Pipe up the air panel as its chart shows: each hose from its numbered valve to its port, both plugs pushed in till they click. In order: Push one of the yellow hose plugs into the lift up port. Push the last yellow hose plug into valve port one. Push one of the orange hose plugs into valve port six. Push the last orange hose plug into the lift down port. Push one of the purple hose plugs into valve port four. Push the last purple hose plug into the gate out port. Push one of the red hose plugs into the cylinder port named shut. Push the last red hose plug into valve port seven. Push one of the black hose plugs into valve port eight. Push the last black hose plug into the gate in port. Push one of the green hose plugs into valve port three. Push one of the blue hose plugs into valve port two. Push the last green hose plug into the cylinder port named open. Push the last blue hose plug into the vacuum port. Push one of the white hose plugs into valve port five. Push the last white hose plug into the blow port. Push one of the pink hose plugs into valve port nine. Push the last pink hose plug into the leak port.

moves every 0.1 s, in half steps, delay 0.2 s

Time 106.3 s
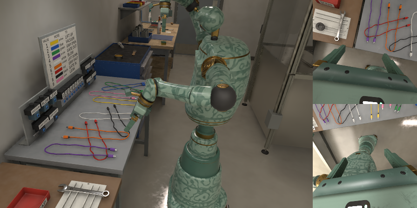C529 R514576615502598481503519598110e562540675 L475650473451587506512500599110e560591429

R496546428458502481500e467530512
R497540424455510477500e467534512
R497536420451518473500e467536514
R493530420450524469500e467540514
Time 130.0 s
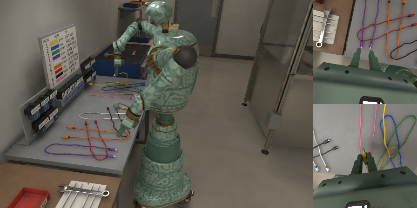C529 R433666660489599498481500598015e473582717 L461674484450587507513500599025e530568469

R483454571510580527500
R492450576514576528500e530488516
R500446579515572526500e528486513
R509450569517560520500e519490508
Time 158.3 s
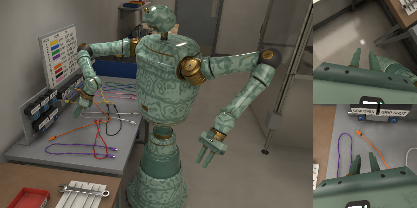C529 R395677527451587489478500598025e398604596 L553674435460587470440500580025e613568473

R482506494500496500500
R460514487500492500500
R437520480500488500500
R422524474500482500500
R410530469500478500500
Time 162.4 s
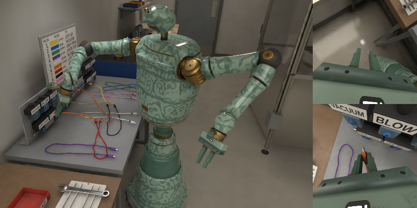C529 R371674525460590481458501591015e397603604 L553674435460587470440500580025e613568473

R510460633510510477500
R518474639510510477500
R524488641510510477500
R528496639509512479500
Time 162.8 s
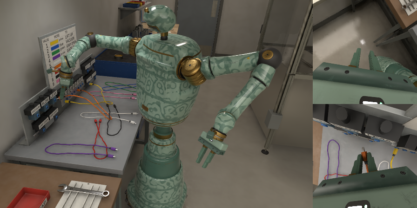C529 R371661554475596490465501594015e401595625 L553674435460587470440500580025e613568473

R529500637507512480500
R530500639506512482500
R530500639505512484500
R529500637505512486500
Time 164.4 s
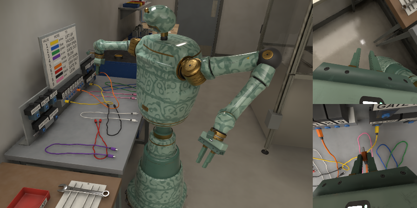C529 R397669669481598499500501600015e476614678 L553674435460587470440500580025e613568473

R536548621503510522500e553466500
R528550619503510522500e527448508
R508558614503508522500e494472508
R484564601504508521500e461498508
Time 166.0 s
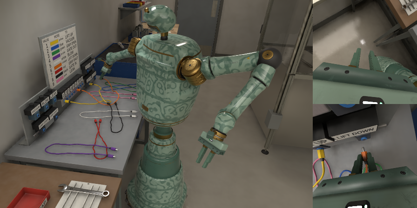C529 R390698714453588506513500599015e473621676 L553674435460587470440500580025e613568473

hold
hold
hold
R494500505
R490498510
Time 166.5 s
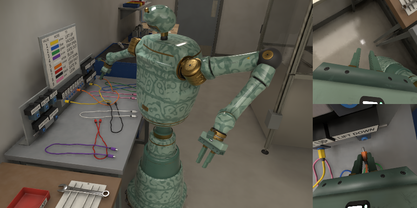C529 R390698713453588506513500599015e473621676 L553674435460587470440500580025e613568473

R489498512
R489498512
R487498508
R488498503
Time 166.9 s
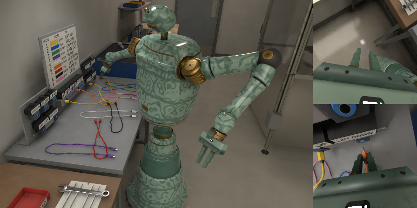C529 R388698715453588506513501599015e470621676 L553674435460587470440500580025e613568473

R490500503
R489500502
R488498503
R489498502
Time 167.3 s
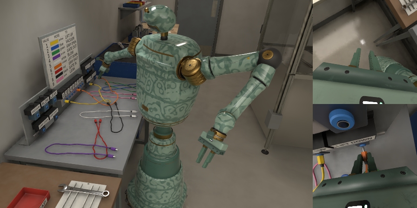C529 R385698716453588506513501599015e467622675 L553674435460587470440500580025e613568473

R490498500
hold
hold
R484500501
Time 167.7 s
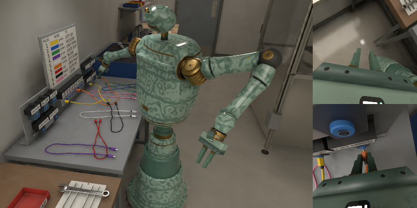C529 R384698716453588506513500599015e465622675 L553674435460587470440500580025e613568473

R476500502
R473500502
R470500503
R472500504
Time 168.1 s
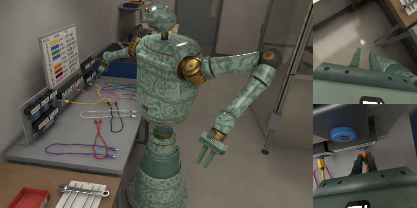C529 R383698717453588505513501599015e463623675 L554674435460587470440500580025e613568473

hold
R489498502
R496498499
R501498498
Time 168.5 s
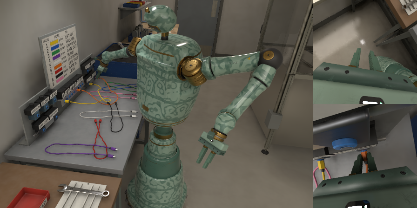C529 R382698717455589505512501599015e460623674 L554674434460587470440500580025e613568472

R504498498
R505498496
hold
hold
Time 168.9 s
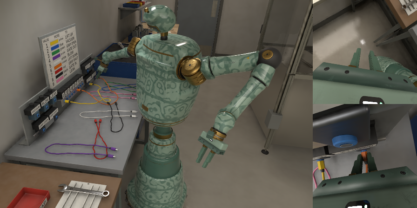C529 R382698717453588506513500599015e463623675 L553673435460587470440500580025e613568473

hold
hold
R507498498500498500510
hold
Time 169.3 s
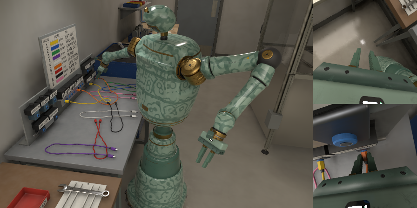C529 R382698717452588506513500599015e463623675 L553673435460587470440500580025e613568473

hold
R500498500
hold
hold
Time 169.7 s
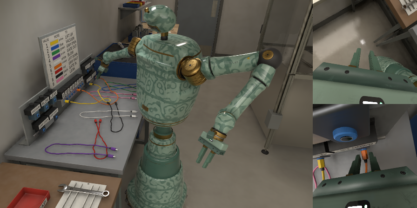C529 R383697716452588506513500599025e464623675 L554674435460587470440500580025e613568473

hold
hold
hold
R518478496
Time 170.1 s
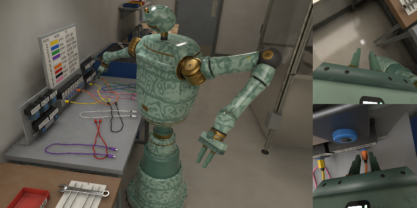C529 R383698717452588506512500599025e464623675 L553674435460587470440500580025e613568473

R540454493
R572442484499492494500
R587442468497482490500
R569452429498472486500
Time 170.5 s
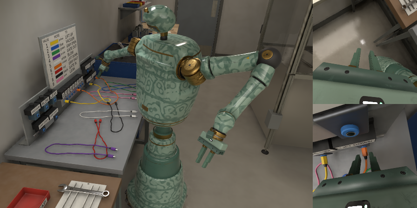C529 R386693716453588506513500599025e470619677 L553674435460587470440500580025e613568473

R538464391499464484500
R514476370502460481500e514450505
R498484363500458480500e486462505
R490488362503454480500e462462507
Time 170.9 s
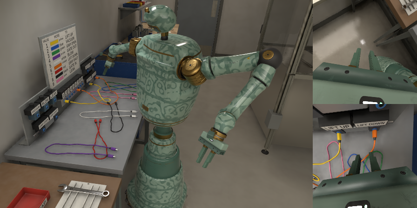C529 R400683705459591499497500600025e485606679 L554674435460587470440500580025e614568473

R486488364506450479500e441466505
R484488365507450480500e428470503
R488490363506448482500e421480498
R490490364508446483500e415486493
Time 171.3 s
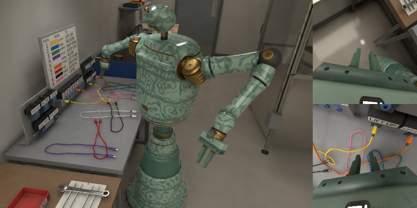C529 R399679673476597491462499592025e479598680 L553673435460587470440500580025e614568473

R496494364508444486500e411492488
R500498364510444490500e405496480
R503500367509444492500e402506473
R509502366508442493500e400510467
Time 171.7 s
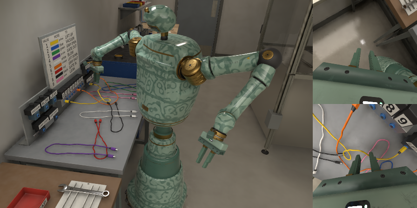C529 R397677643491599491429500570025e461594679 L553674435460587470440500580025e613568473

R513506367505442496500e400516457
R518508368501442498500
R522510369500442500500
R522510369497442500500
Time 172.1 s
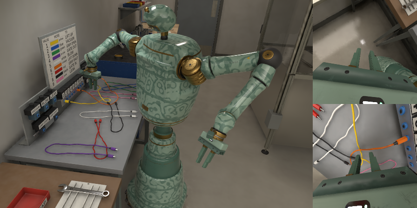C529 R399678618498600495408500539025e439596671 L553673435460587470440500580025e614568472

R523510367493442500500
R524510365490442497500
R526512367488444496500
R526512364485446496500
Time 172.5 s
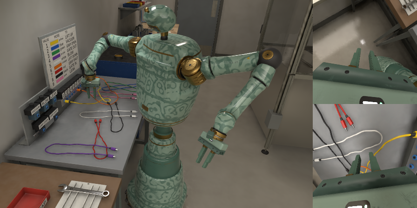C529 R404680586501600494400500491025e418601655 L553674435460587470440500580025e614568473

R527510365484446495500e445516390
R527510365484446491500e455518388
R529508366484448488500e467526387
R535508368482452487500e479530389
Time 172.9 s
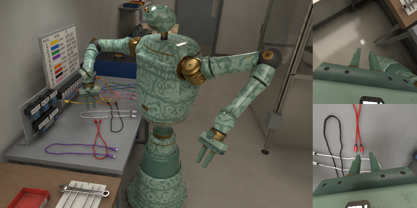C529 R410683557508599487413501451025e404606632 L553674435460587470440500580025e613568473

R542508371484454485500
R553508377486456485500
R567506382486458485500
R583506397488460483500
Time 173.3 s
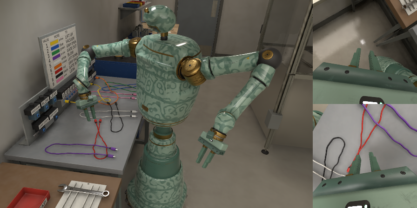C529 R418685529523596483438501422025e399612607 L553674435460587470440500580025e613568473

R595506411489464484500
R595516424492472487500
R587530438496478489500
R557544461496488495500
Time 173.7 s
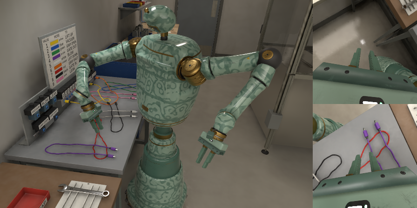C529 R435687506540591485464501407025e403619583 L553674435460587470440500580025e613568473

R526548482
R506534495
hold
hold
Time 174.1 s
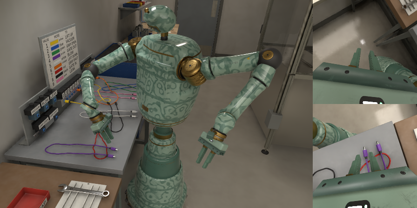C529 R449695496545588489475500403025e410627571 L553674434460587470440500580025e613568473

hold
hold
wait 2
R500500503
Re498494499
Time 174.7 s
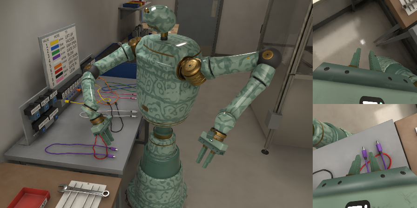C529 R449697496545588488474500403025e411628571 L553674435460587470440500580025e613568473

hold
hold
hold
R508516499
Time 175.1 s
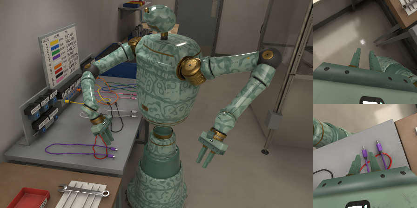C529 R449697496545588488474500403025e410628571 L553674435460587470440500580025e613568473

R517532498
R516540499500502500500
R510538500
R506530499
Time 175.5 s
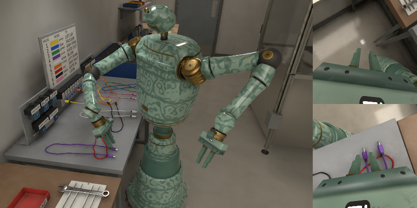C529 R451701496545588488474500403025e412630570 L553674435460587470440500580025e613568473

R503522500
R500512500
hold
hold
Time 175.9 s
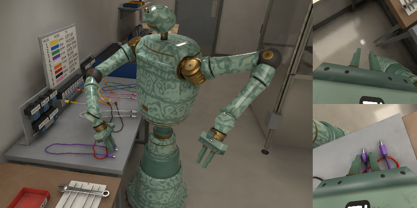C529 R452707496545588488474500404025e415634569 L553674435460587470440500580025e613568473

R500500500500500500474
hold
hold
hold
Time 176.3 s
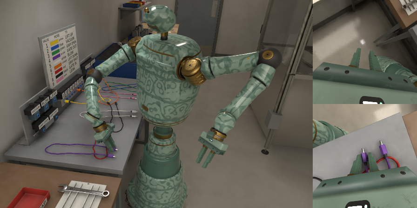C529 R452708496545588487473500404020e415634569 L553674435460587470440500580025e613568473

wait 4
R502498501
hold
hold
R500500500
hold
R500496500
R499472502
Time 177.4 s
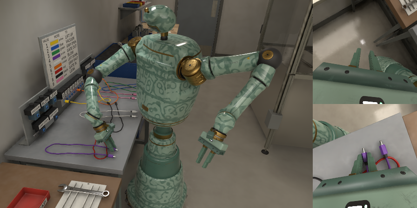C529 R452708496545588488474500404015e415634569 L553674435460587470440500580025e613568473

R495446504502502501500
R487432508504514505500
R478426516504528511500
R461422528508548516500e454422538
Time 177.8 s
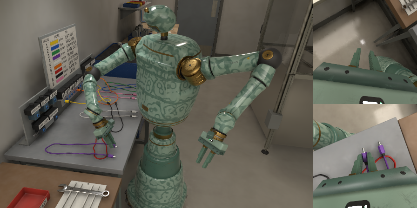C529 R451700496544589487471500404015e412631570 L553674435460587470440500580025e613568473

R445422539513566520500
R437432547517578521500
R434440553519582517500
R433448555520584513500
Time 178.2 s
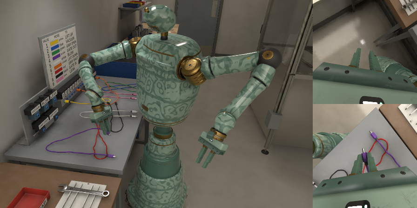C529 R442684503525594479436500423015e403615578 L553674435460587470440500580025e614568473

R432454556518586509500
R434458558514588505500
R436460557509588502500
R435460556503588500500
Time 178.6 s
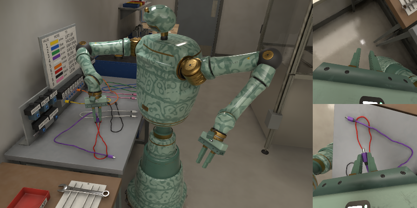C529 R428673515505598482403501476015e398600587 L553674435460587470440500580025e614568473

R435460556499588502500
R435460556494588505500
R433460555487588510500
R429458557484586515500
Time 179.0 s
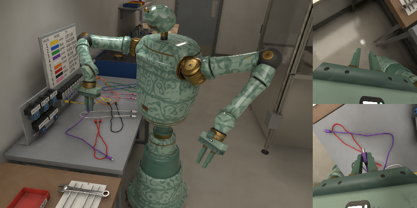C529 R416665525495598483405501533015e397590600 L553674435460587470440500580025e614568473

R427454560483584519500
R423452565486582525500
R422452566489578527500
R430456560495562524500
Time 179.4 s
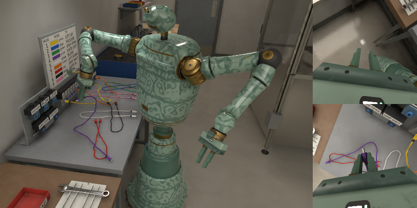C529 R399655539471594482450501587015e399584615 L553674435460587470440500580025e614568473

R444464550498546519500
R467478530502528511500e505480506
R487492510e501488498
Re500496497
